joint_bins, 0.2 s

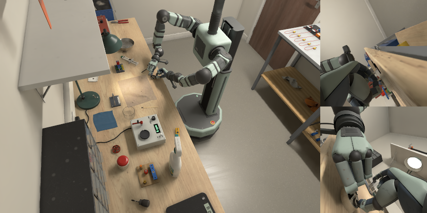R joints 120 2 5 114 -69 39 -83, 516 22 48, 52 48 -70, 38 61 70, 40, tips 15 3 104, 13 76 106, 5 37 63, -8 34 56. L joints 113 37 29 127 -33 18 -171, 475 25 26, 87 -32 -38, 35 94 0, 0, tips 14 -32 90, 16 -44 92, 5 -37 55, -9 -35 48. Torso joints 669. Base. Camera 832 1123 1115, -21 -58 -79, -95 32 2

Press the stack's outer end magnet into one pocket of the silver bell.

137 127 127 133 134 127 137 133 128 128 128 128 128 128 128 128 128 128 128 128 131 129 127 131 129 128 128 2 128 128 128 128 128 128 128 128 128 128 128 128 128 128 128 128
